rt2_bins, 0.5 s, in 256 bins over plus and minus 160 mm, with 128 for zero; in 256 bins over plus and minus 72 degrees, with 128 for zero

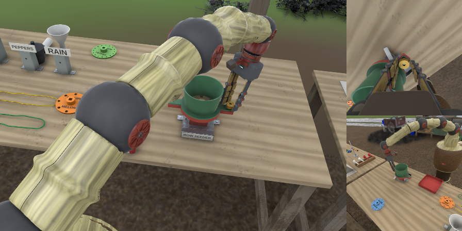R 674 -437 114, -12 17 -98, -81 -59 0, 37. Camera -123 -202 829, 71 -3 -71, 1 -100 5

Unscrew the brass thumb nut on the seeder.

0 128 128 128 128 128 99 186
